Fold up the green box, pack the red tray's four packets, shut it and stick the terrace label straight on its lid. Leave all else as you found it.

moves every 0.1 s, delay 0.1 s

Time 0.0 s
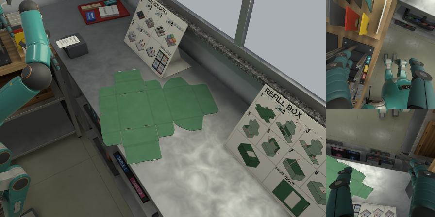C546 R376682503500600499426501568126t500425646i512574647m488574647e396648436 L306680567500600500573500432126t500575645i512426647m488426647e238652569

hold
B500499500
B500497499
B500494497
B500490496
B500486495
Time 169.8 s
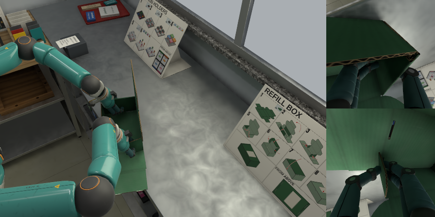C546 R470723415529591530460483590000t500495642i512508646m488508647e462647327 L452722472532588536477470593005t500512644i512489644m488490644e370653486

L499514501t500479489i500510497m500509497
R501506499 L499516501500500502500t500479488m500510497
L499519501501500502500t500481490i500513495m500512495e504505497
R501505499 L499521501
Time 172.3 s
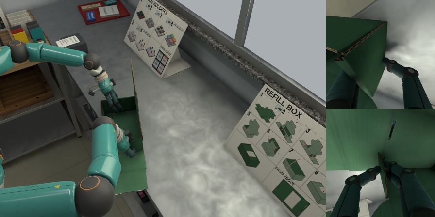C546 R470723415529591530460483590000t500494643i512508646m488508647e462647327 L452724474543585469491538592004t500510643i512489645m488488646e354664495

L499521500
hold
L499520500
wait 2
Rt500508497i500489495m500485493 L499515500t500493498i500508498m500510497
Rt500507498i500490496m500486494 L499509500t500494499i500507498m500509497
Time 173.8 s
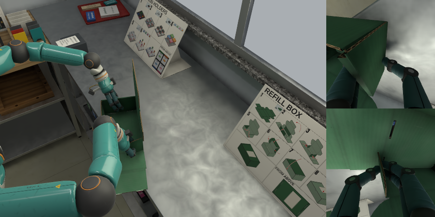C546 R470722414528591529460484590000t500493644i512508646m488508647e462647327 L452723474542585469491538592006t500511643i512488645m488487647e353664496

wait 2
Rm500490495
hold
R500502500 L499500499
hold
R500502500
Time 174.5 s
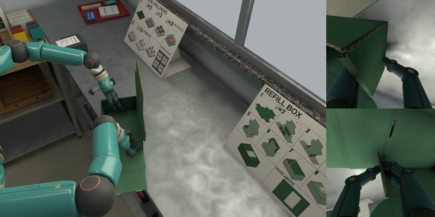C546 R471722414528591529461484590000t500493644i512508646m488509647e462647327 L452723474542585469491538592007t500511644i512488646m488487647e353664496

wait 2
L500501500t500491496i500506498m500508497
L500503500t500489495i500507497m500510496
L500505500t500488495i500508497m500511496
Ri500496499 L500507499
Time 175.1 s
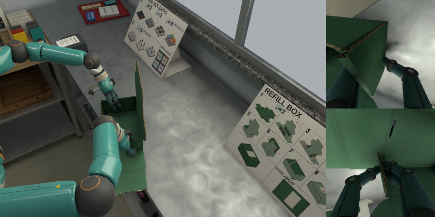C546 R471722414528591529461483590000t500493644i512508646m488509647e462647327 L452724474542585469491538592005t500510643i512488645m488487647e353664496

L500509499
L499512499
L499515499
L499517499
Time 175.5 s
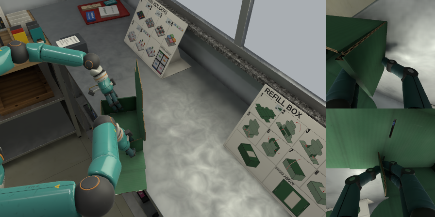C546 R470722414528591529461483590000t500493644i512508647m488509647e462647327 L452724474543585469491538592005t500509643i512488645m488487647e353665496

L499518499t500491497i500510497
L499519499
hold
hold
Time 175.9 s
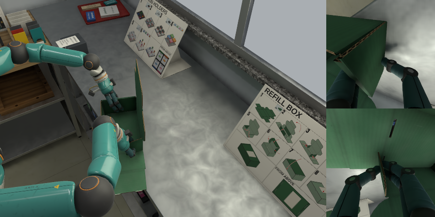C546 R470722414528591529461483590000t500493644i512508647m488509647e462647327 L452724474543585470491538592004t500508642i512488645m488486647e353665495

Rt500510495i500492496m500485493 L499512499t500487494i500513495m500516493
Rt500517491i500487494m500481490 L499506499i500514495
Ri500486494m500480490 L499501499t500486494m500517493
L499497499e498496501
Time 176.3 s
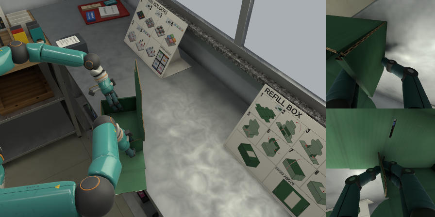C546 R470723414528591529460483590000t500494643i512508646m488508647e462647327 L452724474542586470491537592004t500508642i512488645m488487647e353665495

R503500500500499500500 L498497498499499500500
R504500500500497500500 L496497497500497500500
R505500500500495500500 L493498496501495500500
R506500501500493500500e500498497 L491498494502493500500
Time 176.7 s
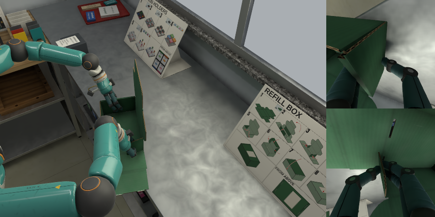C546 R471722414527592530458483589000t500494643i512508646m488508647e462647326 L451723473542586472488536592004t500509643i512489646m488487647e352663496

R507500501500491500500e500498496 L488498492504491501500
R507500501500490499500e500500496 L486498491505489502500
R507501502500489500500e500501496 L486497490505487502500
R507501503500488500500e500500498 L485499488505487503500
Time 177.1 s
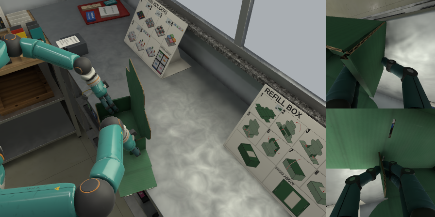C546 R474722415523592533446484583000t500494643i512508647m488508647e462646325 L446722470544588485473529592004t500509643i512488646m488487647e349658498

R507501503500488500500 L485500488505487503500
R506500503500489500500 L487499489505488503500
R506500503500491500500 L490498490504490503500
R504501503501493500500 L492499491503491502500t500485492i500514494m500515493
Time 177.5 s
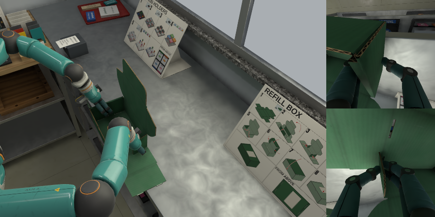C546 R476722416516592536433483572000t500494643i512508647m488508647e462647324 L440722466542591500456521587004t500509643i512488646m488487647e349654498

R502501502501495500500 L493500494502493502500
R502500501500496500500 L496500496502496501500
hold
L499500500
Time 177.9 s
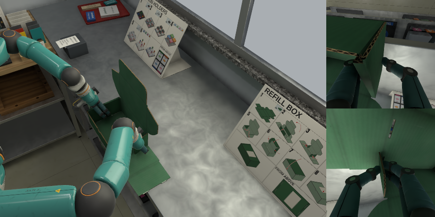C546 R478723417513592538428483567000t500494643i512508647m488508647e462648324 L437722463540591506448517584004t500509643i512489646m488488647e350654497

hold
hold
L500500500
hold
hold
R500500500t500517490m500482491
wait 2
R500496500t500509496i500493497m500491496 L500498500t500492496i500507497m500507497
